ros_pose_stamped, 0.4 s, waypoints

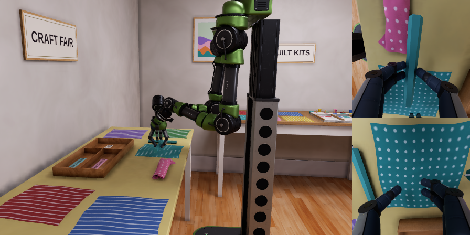R 451 -176 876, 0 1 -100, 0 100 1, 40, tips 0 -29 146, 12 28 147, -12 28 147. L 432 24 886, 0 0 -100, 100 -6 0, 19, tips 0 18 145, 12 -18 146, -12 -18 146. Base. Camera 232 1566 1326, 7 -98 -18, -100 -7 1
right_pose: {position: {x: 0.4506, y: -0.1758, z: 0.8761}, orientation: {x: 0.000, y: 1.000, z: 0.003, w: 0.001}}
right_gripper: {position: 0.0400}
right_thumb: {thumb_x: 0.0000, thumb_y: -0.0292, thumb_z: 0.1458}
right_index: {index_x: 0.0115, index_y: 0.0278, index_z: 0.1466}
right_middle: {middle_x: -0.0115, middle_y: 0.0280, middle_z: 0.1467}
left_pose: {position: {x: 0.4324, y: 0.0240, z: 0.8859}, orientation: {x: 0.728, y: 0.686, z: 0.000, w: 0.001}}
left_gripper: {position: 0.0186}
left_thumb: {thumb_x: 0.0000, thumb_y: 0.0178, thumb_z: 0.1448}
left_index: {index_x: 0.0115, index_y: -0.0181, index_z: 0.1462}
left_middle: {middle_x: -0.0115, middle_y: -0.0177, middle_z: 0.1464}
base: {forward: 0.0000, left: 0.0000, turn_left: 0.000}

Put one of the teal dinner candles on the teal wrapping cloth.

right_pose: {position: {x: 0.4507, y: -0.1766, z: 0.8759}, orientation: {x: -0.004, y: 1.000, z: 0.003, w: 0.001}}
right_gripper: {position: 0.0395}
right_index: {index_x: 0.0115, index_y: 0.0270, index_z: 0.1465}
right_middle: {middle_x: -0.0115, middle_y: 0.0281, middle_z: 0.1466}
left_pose: {position: {x: 0.4323, y: 0.0233, z: 0.8860}, orientation: {x: 0.724, y: 0.690, z: 0.001, w: 0.000}}
left_gripper: {position: 0.0037}
left_thumb: {thumb_x: 0.0000, thumb_y: 0.0085, thumb_z: 0.1416}
left_index: {index_x: 0.0115, index_y: -0.0103, index_z: 0.1433}
left_middle: {middle_x: -0.0115, middle_y: -0.0100, middle_z: 0.1445}
base: {forward: 0.0000, left: -0.0991, turn_left: -0.001}
